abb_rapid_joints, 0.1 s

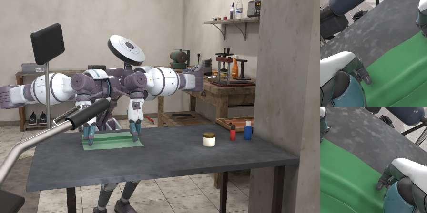R joints 139 86 -84 119 -103 89 -124, 640 -488 841, -20 9 -97, 88 -41 -22, 39, tips 23 19 141, 22 102 144, 8 55 93. L joints 139 0 -86 85 76 -83 61, 719 -308 843, -20 9 -98, -88 42 22, 37, tips 23 -19 141, 22 -100 143, 9 -54 93. Torso joints 175. Base. Camera 1997 -1157 1297, -77 60 -20, 62 79 0
T_ROB_R: MoveAbsJ [139.3,86.1,-84.0,118.8,-103.4,88.7,-123.8], vmax, fine, tool0;
T_ROB_R: g_MoveTo 38.8;
T_ROB_R: Set_thumb [23.1,19.0,141.1];
T_ROB_R: Set_index [22.0,101.8,143.7];
T_ROB_R: Set_middle [8.5,54.6,92.8];
T_ROB_L: MoveAbsJ [139.2,-0.1,-85.7,84.7,76.3,-82.7,60.6], vmax, fine, tool0;
T_ROB_L: g_MoveTo 37.1;
T_ROB_L: Set_thumb [23.3,-19.3,141.1];
T_ROB_L: Set_index [22.3,-99.5,143.3];
T_ROB_L: Set_middle [8.8,-54.1,92.9];
Set_torso [175.5];
Set_base [0.0,0.0,0.0];

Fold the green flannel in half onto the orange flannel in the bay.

T_ROB_R: MoveAbsJ [139.3,88.3,-82.8,123.4,-103.6,89.8,-121.6], vmax, fine, tool0;
T_ROB_R: g_MoveTo 38.1;
T_ROB_R: Set_thumb [23.0,18.9,141.1];
T_ROB_R: Set_index [23.0,98.8,142.7];
T_ROB_R: Set_middle [8.5,54.6,92.9];
T_ROB_L: MoveAbsJ [139.4,2.2,-85.3,91.1,74.9,-83.2,64.8], vmax, fine, tool0;
T_ROB_L: g_MoveTo 37.0;
T_ROB_L: Set_thumb [23.3,-19.2,141.1];
T_ROB_L: Set_index [22.3,-97.5,142.3];
T_ROB_L: Set_middle [8.8,-54.1,93.0];
Set_torso [174.5];
Set_base [-0.2,0.1,0.0];
